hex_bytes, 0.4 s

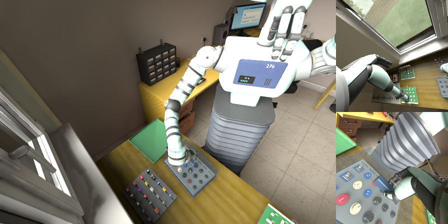R 81 770 410, 1 100 1, 80 -1 60, 11, tips 13 25 104, 18 49 105, 3 49 105. L 216 135 328, 0 100 0, 30 0 95, 81, tips 13 10 103, 18 -89 104, 3 -90 105. Base. Camera 875, -3 70 71, 100 5 0

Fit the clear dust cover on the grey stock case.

8027FC8307DD7E57AAFFF800800800800800800800800800800800800800800800000800800800800800800800800800800800800
